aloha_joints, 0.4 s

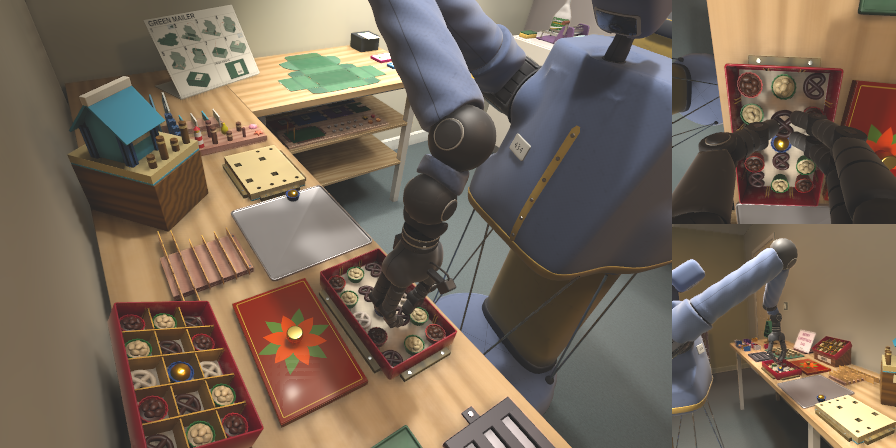R joints 126 -2 -113 110 -56 26 -169, 566 207 73, 0 -1 -100, 98 20 0, 13, tips 0 -18 177, 15 17 179, -15 18 178. Torso joints 499. Base. Camera 855 599 674, -26 -71 -65, -95 31 5
[2.206, -0.031, -1.965, 1.927, -0.972, 0.459, -2.945, 0.08, 0.000, -0.018, 0.177, 0.015, 0.017, 0.179, -0.015, 0.018, 0.178, 0.499, 0.000, 0.000, 0.000]

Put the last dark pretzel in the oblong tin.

[2.170, -0.047, -1.994, 1.929, -0.951, 0.413, -2.912, 0.00, 0.000, -0.014, 0.175, 0.015, 0.013, 0.177, -0.015, 0.016, 0.178, 0.499, 0.000, 0.000, 0.000]
